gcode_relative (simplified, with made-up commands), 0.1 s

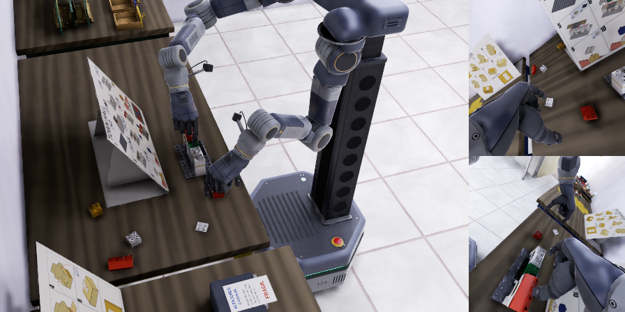R 478 80 123, 1 0 -100, -3 100 0, 51, tips 15 2 125, 15 92 125, 6 44 74, -9 40 65, -22 40 59. L 442 320 103, 0 0 -100, -99 -17 0, 56, tips 15 1 125, 15 -95 126, 7 -44 74, -10 -40 66, -21 -39 59. Base. Camera 731 1346 1243, -22 -69 -69, -96 29 1

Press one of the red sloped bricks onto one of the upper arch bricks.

T1 G91 G1 X0.0 Y0.1 Z-3.8 A0.0 B0.0 C0.0 S51.4
